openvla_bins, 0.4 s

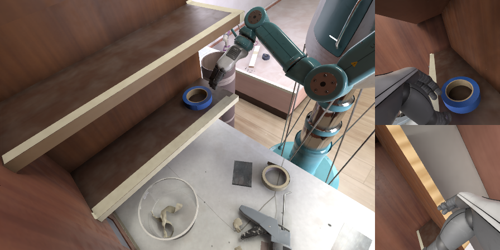R 62 -676 404, -8 92 -39, -98 -1 18, 96, tips 15 -12 123, 21 106 124, 4 106 125. L 106 -159 727, -21 56 80, 56 -60 57, 37, tips 15 -20 124, 21 -73 125, 4 -73 125. Camera 777, -16 -65 -75

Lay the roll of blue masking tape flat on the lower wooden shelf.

128 128 128 128 128 128 255 128 128 128 128 128 128 128 128 128 188 145 91 128 128 128 99 128 128 128 128 128 128 128 128 128
